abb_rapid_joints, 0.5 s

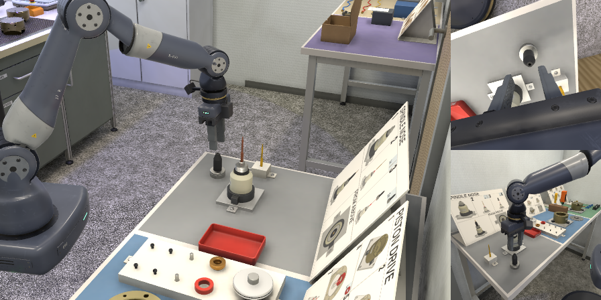R joints -35 38 73 -3 66 50, 488 288 962, 7 -1 -100, 24 97 0, 41. Torso joints 477. Camera 672 -915 1593, -12 87 -48, 99 14 1
MoveAbsJ [-35.1,38.2,73.3,-3.1,65.8,50.2], vmax, fine, tool0;
g_MoveTo 41.4;
Set_torso [476.6];

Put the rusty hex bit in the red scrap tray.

MoveAbsJ [-37.9,27.0,88.3,-24.2,51.7,64.8], vmax, fine, tool0;
g_MoveTo 30.2;
